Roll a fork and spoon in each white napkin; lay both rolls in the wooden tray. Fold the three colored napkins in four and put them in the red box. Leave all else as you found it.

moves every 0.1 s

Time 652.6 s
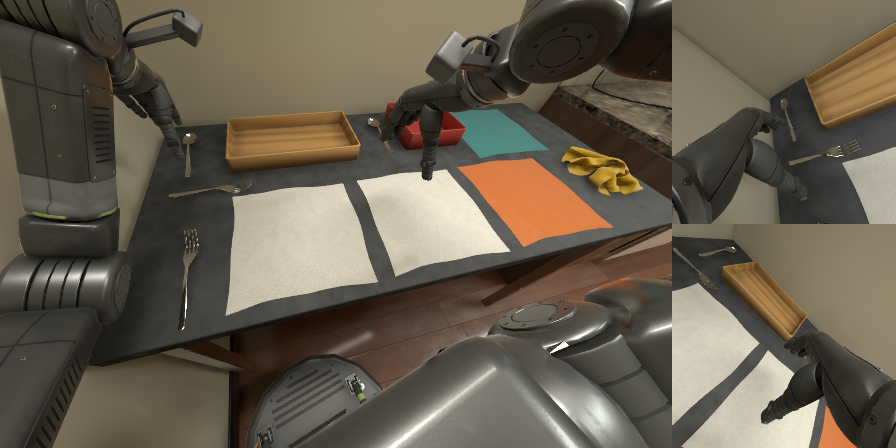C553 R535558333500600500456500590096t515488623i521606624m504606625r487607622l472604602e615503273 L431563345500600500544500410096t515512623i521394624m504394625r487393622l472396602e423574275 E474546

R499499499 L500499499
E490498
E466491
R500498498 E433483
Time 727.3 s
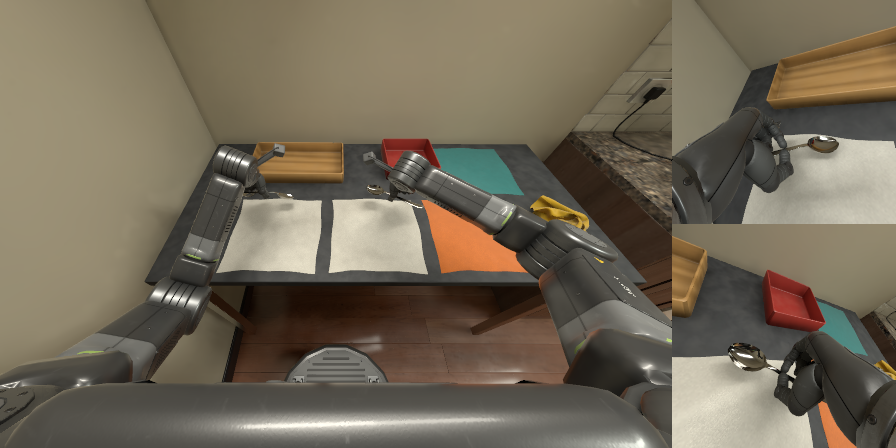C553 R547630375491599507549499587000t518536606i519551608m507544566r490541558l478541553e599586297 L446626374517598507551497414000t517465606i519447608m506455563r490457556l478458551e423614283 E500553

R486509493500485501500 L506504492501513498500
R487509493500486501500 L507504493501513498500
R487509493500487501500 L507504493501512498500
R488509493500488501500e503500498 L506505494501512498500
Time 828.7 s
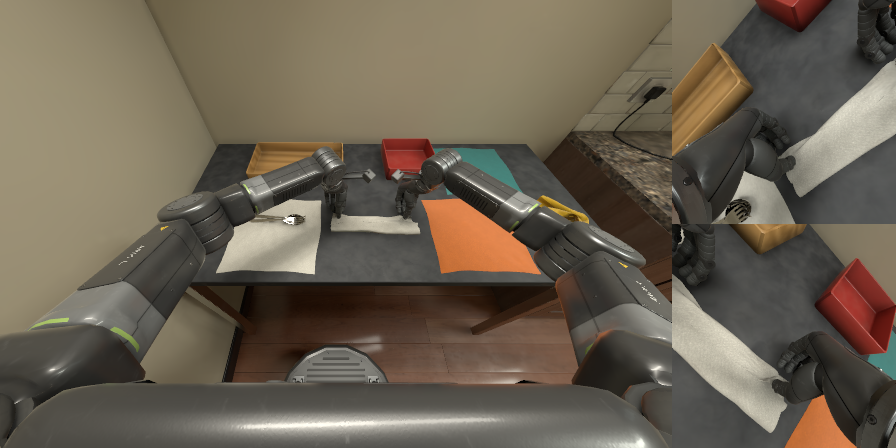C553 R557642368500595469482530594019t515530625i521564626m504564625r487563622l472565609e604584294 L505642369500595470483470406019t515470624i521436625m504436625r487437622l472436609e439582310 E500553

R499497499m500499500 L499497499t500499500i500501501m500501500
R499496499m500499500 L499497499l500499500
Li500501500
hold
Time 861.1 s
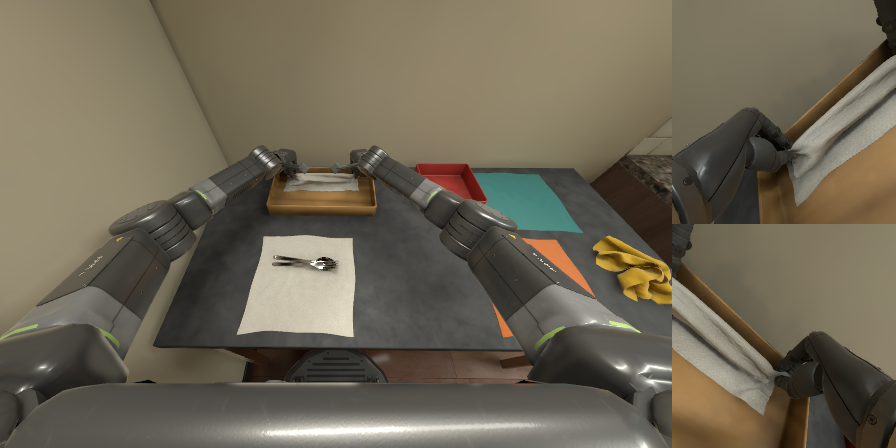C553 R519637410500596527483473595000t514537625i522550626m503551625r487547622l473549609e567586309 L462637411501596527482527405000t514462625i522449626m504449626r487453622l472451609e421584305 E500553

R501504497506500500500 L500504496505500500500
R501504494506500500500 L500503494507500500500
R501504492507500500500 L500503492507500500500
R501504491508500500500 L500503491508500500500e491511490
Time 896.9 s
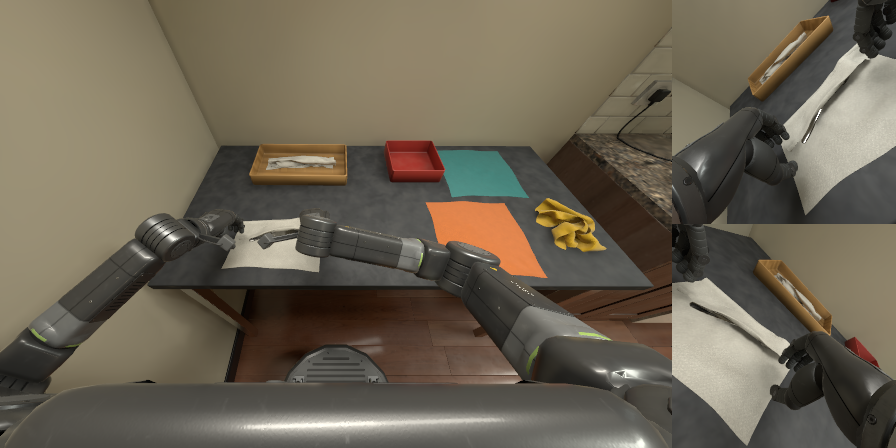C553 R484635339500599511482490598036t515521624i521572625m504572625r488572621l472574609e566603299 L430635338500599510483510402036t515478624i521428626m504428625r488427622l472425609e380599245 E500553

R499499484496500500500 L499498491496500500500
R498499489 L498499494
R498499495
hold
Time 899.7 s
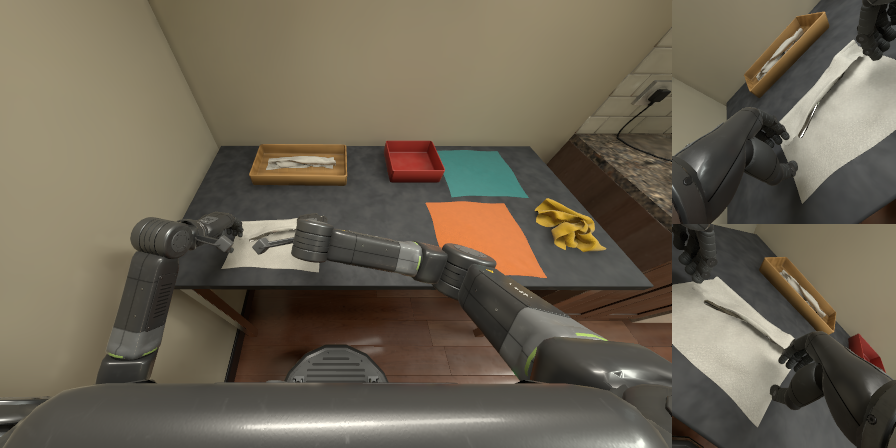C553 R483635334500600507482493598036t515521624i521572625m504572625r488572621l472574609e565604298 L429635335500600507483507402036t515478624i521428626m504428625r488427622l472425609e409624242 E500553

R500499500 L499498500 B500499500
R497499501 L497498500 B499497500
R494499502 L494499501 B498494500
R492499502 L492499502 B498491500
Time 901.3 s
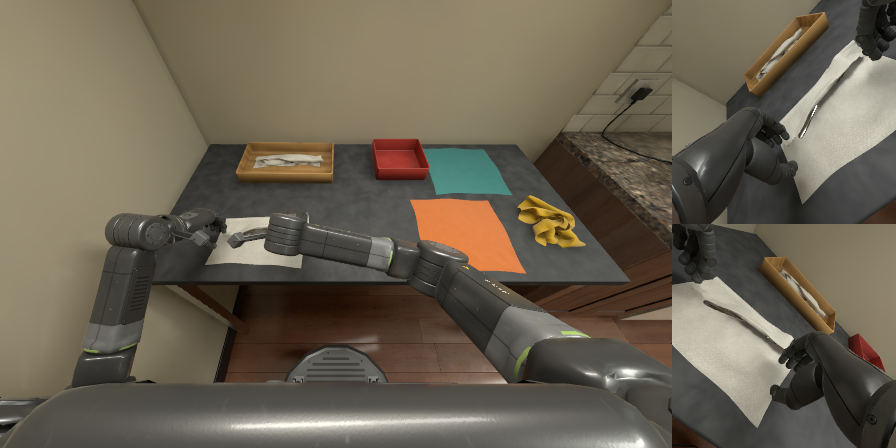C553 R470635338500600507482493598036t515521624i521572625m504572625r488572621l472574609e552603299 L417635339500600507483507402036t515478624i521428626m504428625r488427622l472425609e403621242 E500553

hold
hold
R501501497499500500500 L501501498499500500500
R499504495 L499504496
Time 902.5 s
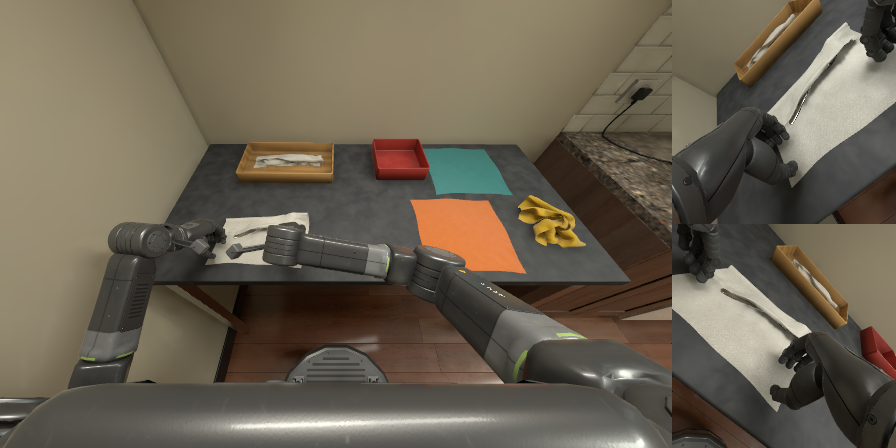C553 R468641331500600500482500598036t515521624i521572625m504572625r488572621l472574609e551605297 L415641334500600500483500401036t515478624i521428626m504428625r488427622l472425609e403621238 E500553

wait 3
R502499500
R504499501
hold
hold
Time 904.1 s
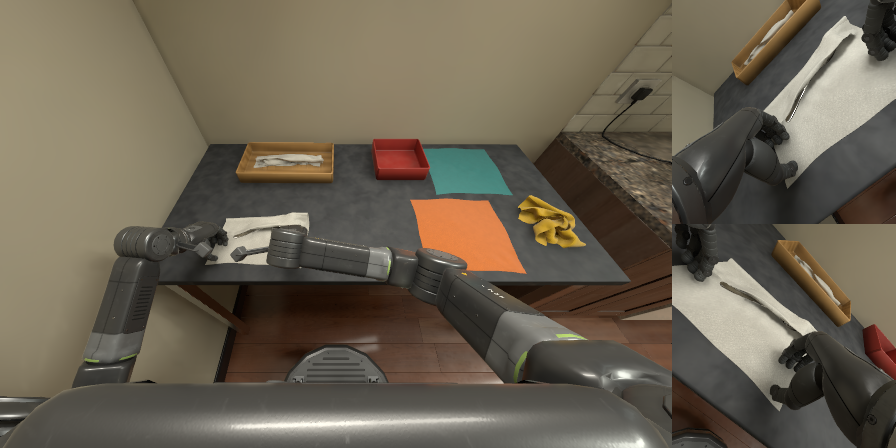C553 R469645331500600500482500598036t515521624i521572625m504572625r488572621l472574609e552606296 L415645334500600500483500401036t515478624i521428626m504428625r488427622l472425609e404621237 E500553

hold
R500500500 L501500499
R500502500 L501501499
R501503500 L501503500
R501503499 L501503500
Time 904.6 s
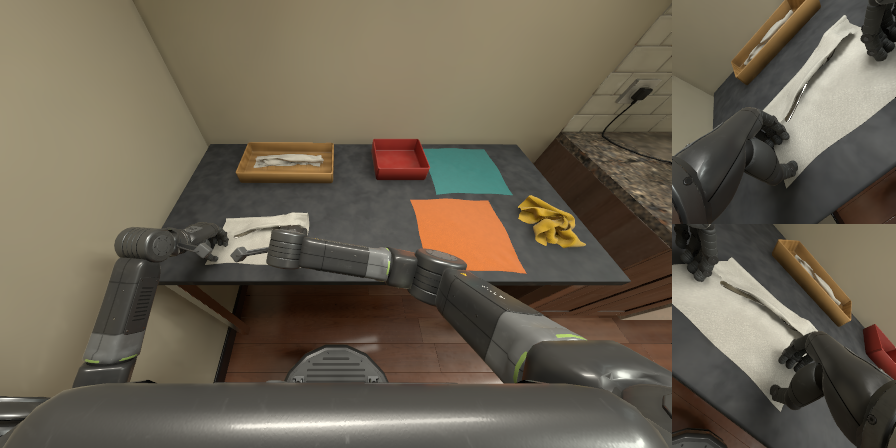C553 R469645332500600500482500598036t515521624i521572625m504572625r488572621l472574609e552606296 L415645334500600501483501401036t515479624i521428625m504428625r488427622l472425609e404621237 E500553

R501504499 L501504500
L501504500499500500500
R501504500
Rt500500501
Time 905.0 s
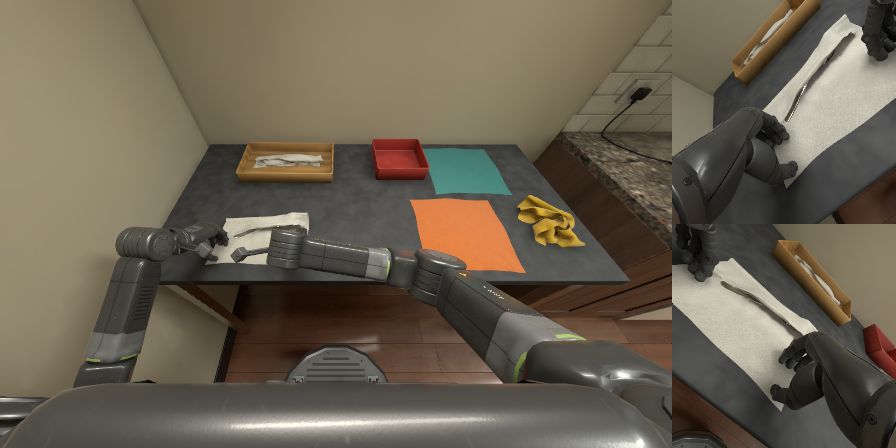C553 R468645332499600501482499598036t515522624i521572625m504572625r488572621l472574609e552606297 L415645334500600500483500401036t515479624i521428625m504428625r488427622l472425609e403621238 E500553

Rt500503500i500499500r500496500l500496500
Rt501508499i500496500m500498500r500495500l500495500
Rt501511498i500494499m500497499
Rt501508499r500497500l500497500
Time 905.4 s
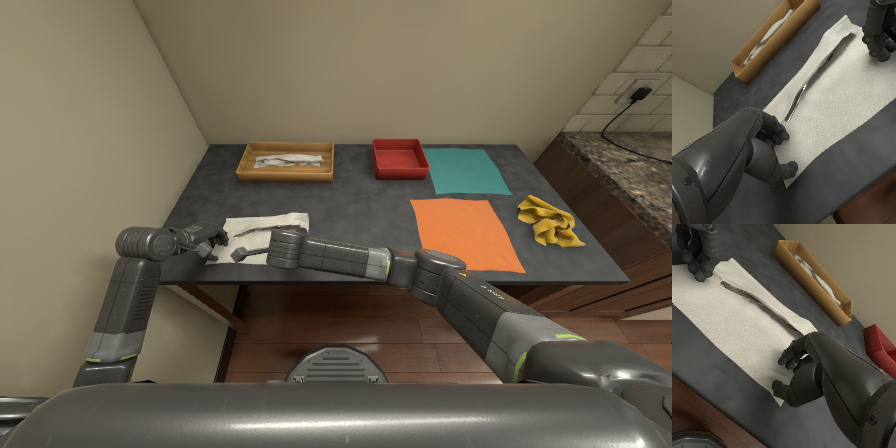C553 R468646332499600501482499598024t516530623i521568625m504570624r488567621l472569609e552606297 L415645334500600500483500401036t515479624i521428625m504428625r488427622l472425609e404621238 E500553

Rt500502500i500498500m500498500r500497500l500497500
Rt500498501
Rt500497501r500498500l501498500 Lt501499501
Rt500499500i500499500m500498500r500498500 Lt500497500i500503500m500503500r500503500l500502500
Rt501511497i500493498m500495499l500498500 L500503499t500495500i500505500m500505500r500505500l500504500
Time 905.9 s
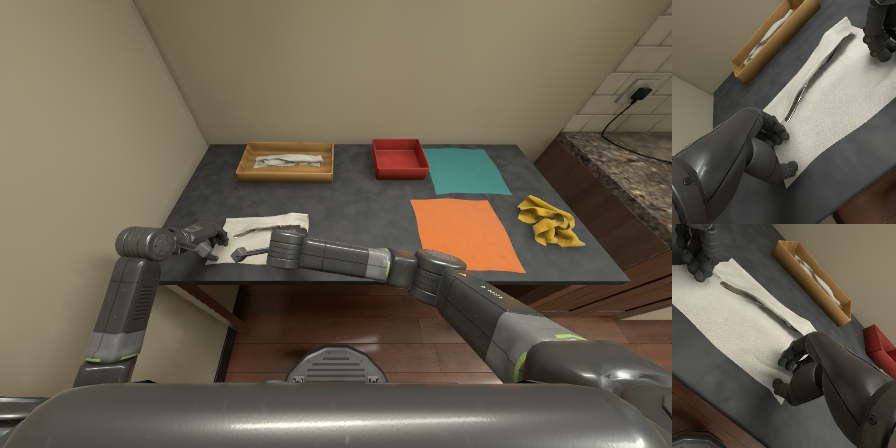C553 R468646332499600501482499598022t516531623i521567625m504568625r488564621l472566609e552606297 L415645334500600500483500401036t515479625i521428625m504428625r488427622l472425609e403621238 E500553

Rt502522492i499487496m500492498 Lt500494500i500505500m500505500r500505500l500505500
R502504500t503527489i499484496m500492498r500499500 Li500505500m500505500r500505500l500505500
Ri500488497m500493499r500498500l500498500 L501503500t500495500i500505500m500505500r500505500l500505500
R502503500i500489497m500495499r500497500l500497500 Lt500494500i500506500m500505500r500505500l500505500
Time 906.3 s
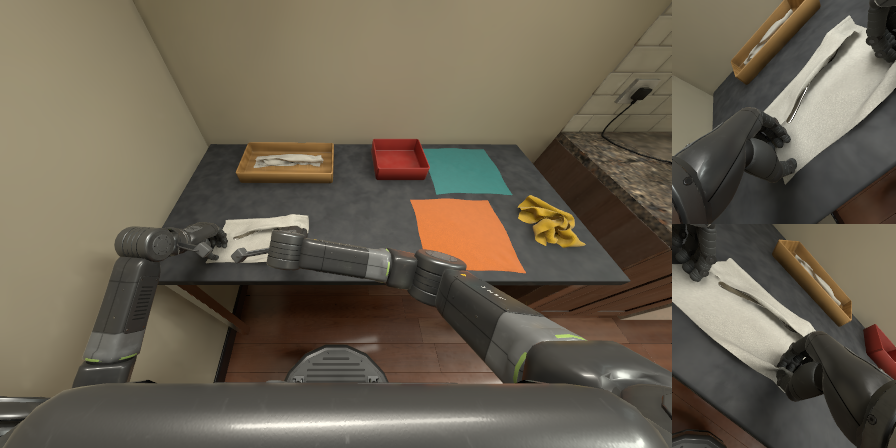C553 R469646332499600501482499598000t517545619i521559623m504560623r488562621l472564609e552606296 L415645334500600500483500401024t515474625i521435626m504435625r488435622l472432609e403621238 E500553

Rt502517492i499487496m500494499r500496500l500496500 Lt500494500i500506500m500505500r500505500l500506500
R501504500t502518492r500496500l500496500 Lt501494500i500506500m500505500r500505500l501506500
Rt502519491i499486495m501494498r500496500l500497500 Lt501494500i500506500m500505500r500505500l501506500
Ri500485495m501493498l500497500 Lt500494500i500507500m500505500r500505500l500506500
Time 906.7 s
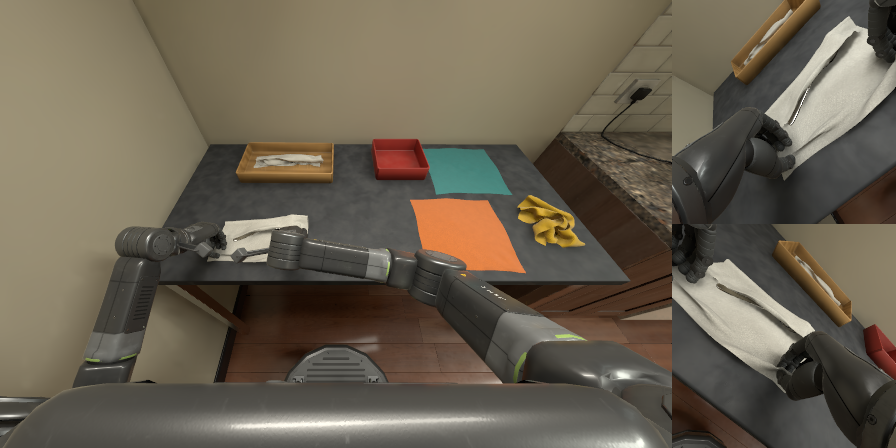C553 R468646332499600501482499598000t517546620i520559624m504558624r488558621l472560609e552607297 L415645334500600500483500401011t515468625i521441626m504442625r488441622l473440610e403621238 E500553

Rt502520490r500498500 L501504500t500494500i500507500m500505500r500505500l500506500
Ri500484494r500498500l501498500 Lt500493499i500508499m500505500r500505500l500506500
R502504500t502521489i499483494m500493497l501498500 Lt500493499i500508498m500505500r500505500l500506500
Rr500498500 L500504500t500493499m500505500r500505500l500506500
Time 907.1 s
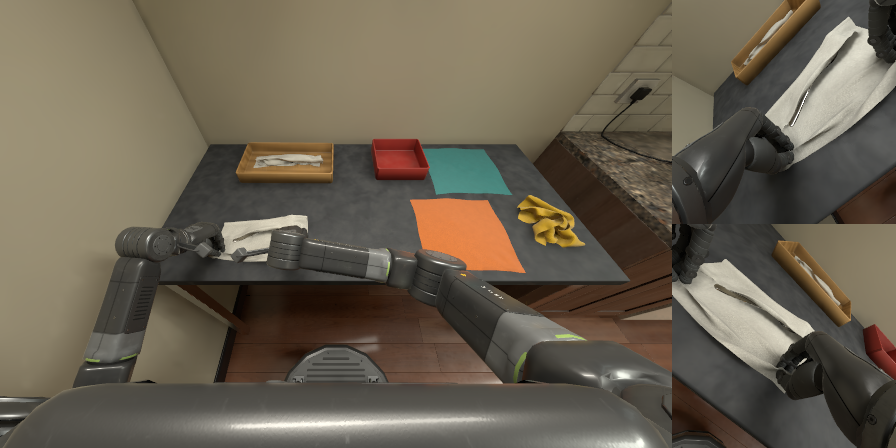C553 R468646332499600501482499598000t517545620i520558624m504557624r488555621l473557609e552606297 L415645334500600501483501401000t515462625i521450626m504448625r488448622l472447610e403621238 E500553

Rt502522489m500493497 Lt500494500m500505500r500506500
Ri500482493m500493497l500499500 Lt500493500m500504500
Rt503523488r500499500 Lt500493499
Rm501493498l500498500 Lt501490496i499504498m500503498
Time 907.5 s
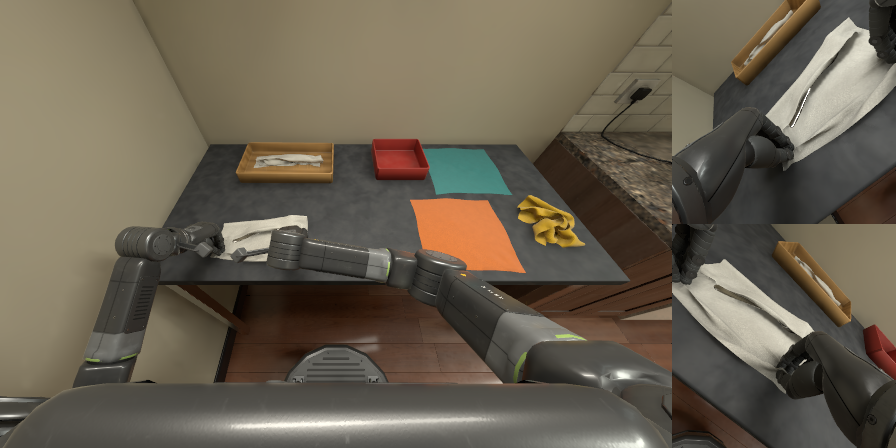C553 R468646332499600501482499598000t517545621i520558625m504555623r488554621l473556609e552606297 L415645335500600501483501401000t515460626i522450625m504451626r488453622l472451610e403621238 E500553

R502504500i500481493m501493498r500499500 L500504500t503475490i498513494m501508496
Rt502523488 Lt504464483i497519491m501511494
Rt502524487i499481492m500493497r500498500l500499500 Lt505462481i497520490m501511494
Rt502525487
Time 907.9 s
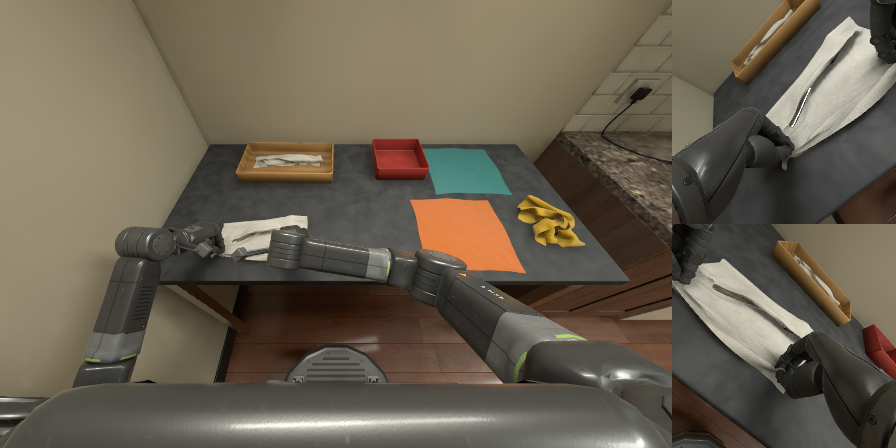C553 R468645332499600501482499598000t517546621i523557625m504553624r488553621l473554609e552606297 L415645334500600500483500401000t515454624i522450626m506453625r488453622l472451610e403621238 E500553

Ri497481492l500499500 Li496522489
hold
R502504500m501494497 L500504500
Rr500499500l500499500
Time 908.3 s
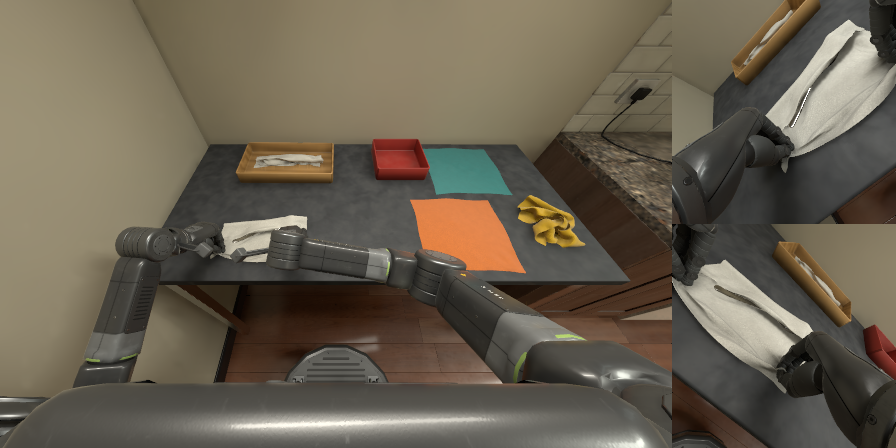C553 R468645332499600501482499598000t516547621i519558626m504552624r488551621l472553609e552606297 L415645335500600501483501401000t514452624i522450626m504453625r488453622l472451610e404621238 E500553

Ri500479491
hold
hold
hold
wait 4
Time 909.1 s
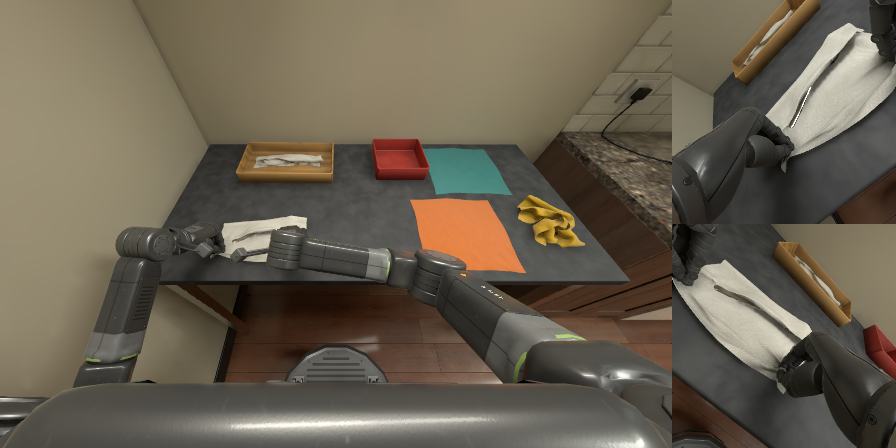C553 R468645332499600501482499598000t516547621i517559626m504552624r488550621l472552609e552606297 L415645335500600501483501401000t514452624i522450626m504453625r488453622l472451610e404621238 E500553

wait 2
R503501501 L500501499
R503498501 L500498499
R502496502 L500495500
R501493502 L501493500
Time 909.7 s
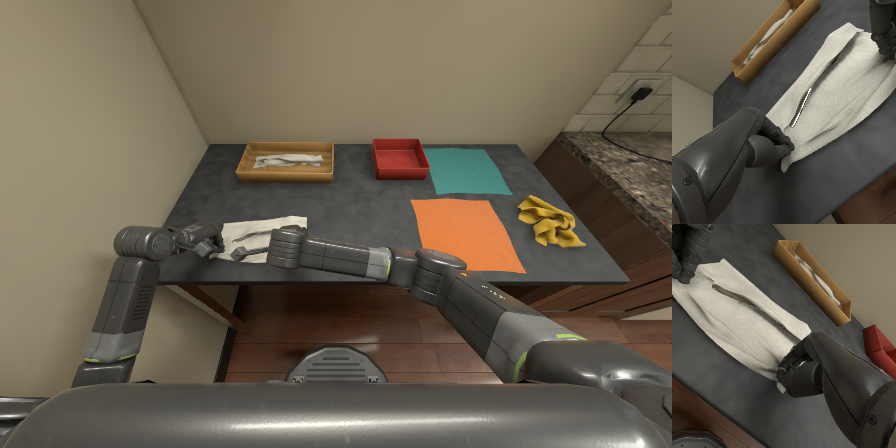C553 R469645332500600500482500598000t516547621i517559626m504552624r488550621l472552609e552606296 L415644334500600500483500401000t514452624i522450626m504453625r488453622l472451610e404621237 E500553

R501491501 L501491500
R501490500 L501491499
R501491500 L501491499
R500491500 L501491499
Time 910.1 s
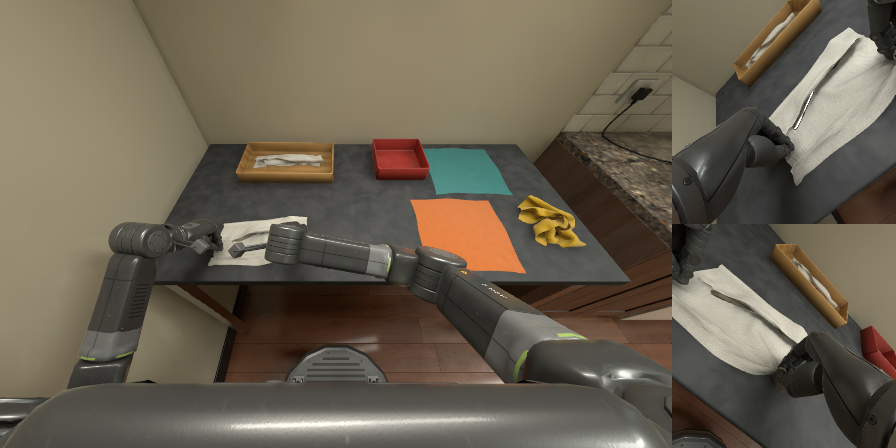C553 R469642332500600500482500598000t516547621i517559626m504552624r488550621l472552609e552605297 L415642334500600500483500401000t514452624i522450626m504453625r488453622l472451610e403620238 E500553

R501492501 L501491500
R501492501 L501492500
R501495500 Lt501505501i499500500m500497500r500496500l500496500
L501497500
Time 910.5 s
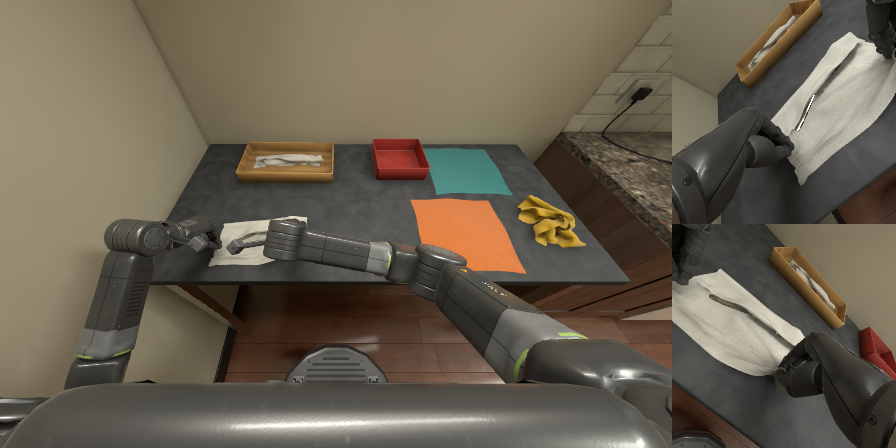C553 R469639332500600500482500598000t516547621i517559626m504552624r488550621l472552609e552604298 L415639334500600500483500401000t514453624i522449626m504452625r488453622l472451610e402620239 E500553

hold
Lt501499499i500502499
Lt501497498i500503499
Lt501498498i500502499
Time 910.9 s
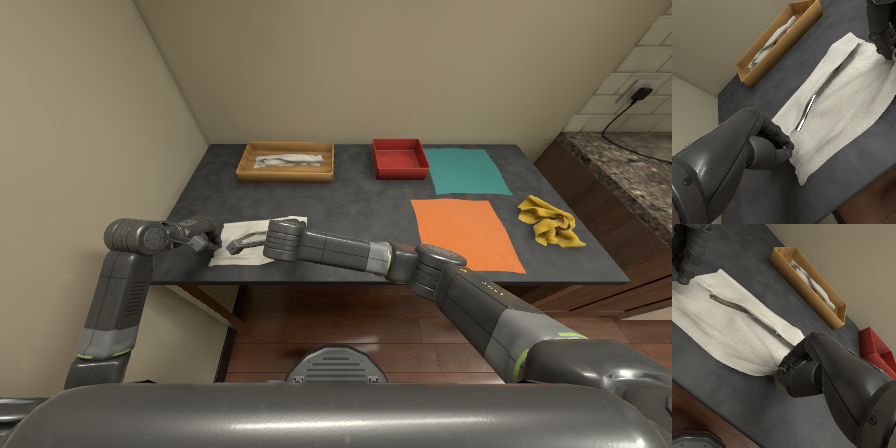C553 R469639332500600500482500598000t516547621i517559626m504552624r488550621l472552609e552604298 L415639334500600500483500401000t514456624i522449626m504450625r488450622l472447610e402620239 E500553

Lm499500500
Lt500497499
Lt501500500i500499500m500497501r500497500l500497500
Lt500511501i500489501m499488501r499488501l499491500
Lt500521501i501485501m499483502r500484500l500483500
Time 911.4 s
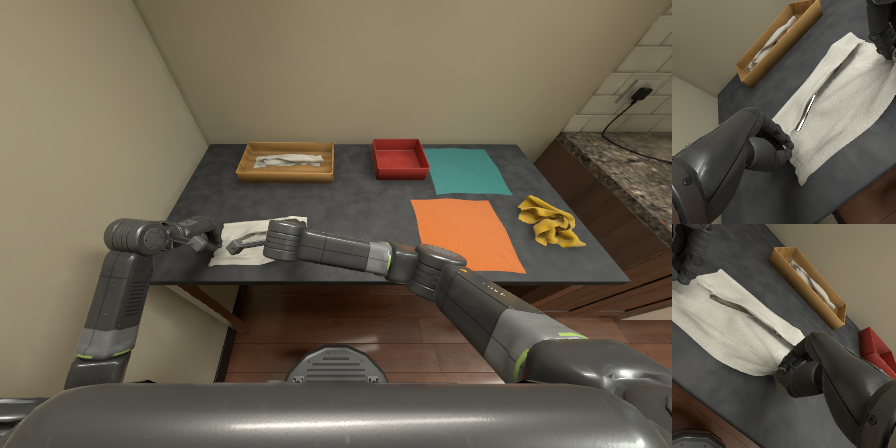C553 R469639332500600500482500598000t516547621i517559626m504552624r488550621l472552609e552604298 L415639334500600500483500401000t514459624i522446626m503446626r487445622l472444610e402620239 E500553

Lt500521500i499481500m500482500r500482500l500483500
Li499486499m501487499l499487500
Lt501506500r500493499l501493499
Li500498500
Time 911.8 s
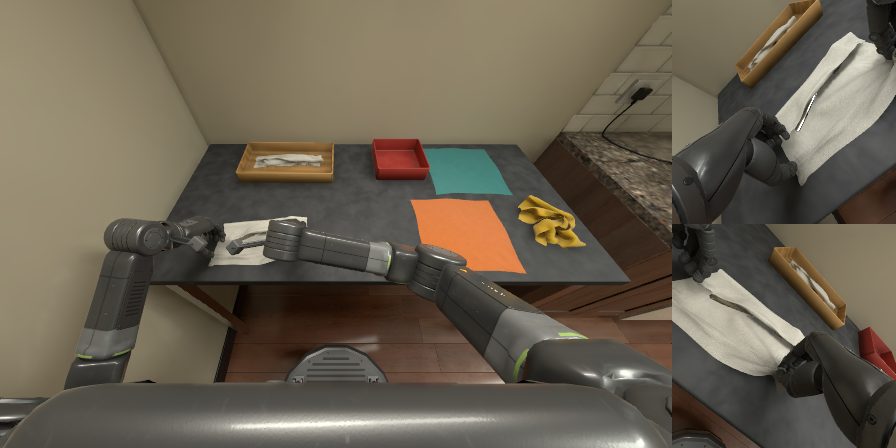C553 R469639332500600500482500598000t516547621i517559626m504552624r488550621l472552609e552604298 L415639334500600500483500401036t514479624i521428626m503428625r487428622l471426610e402620239 E500553

Lt501500500r500499500
Li500501500
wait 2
L504501496
L508503493
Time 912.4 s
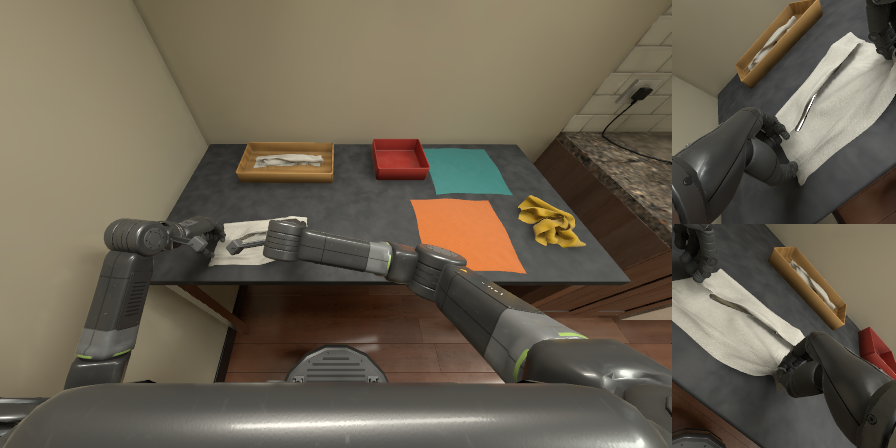C553 R469639332500600500482500598000t516547621i517559626m504552624r488550621l472552609e552604298 L415639333500600500483500401038t515480624i521427626m504427625r487426622l473424609e402620239 E500553

L510504492
L509504492
L506503495
hold
